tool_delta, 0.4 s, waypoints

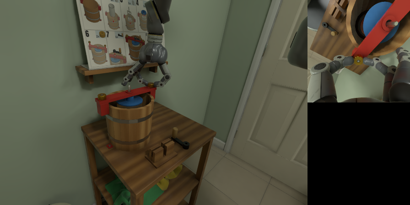R -2 214 632, -4 100 1, -97 -4 23, 22, tips 0 -25 157, 30 110 168, 0 21 159, -30 111 168. Base. Camera 438, 2 42 91, 100 -5 0

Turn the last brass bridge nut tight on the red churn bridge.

R499499500500496602485t500504498i500488507m500492497r500487508 B501500500
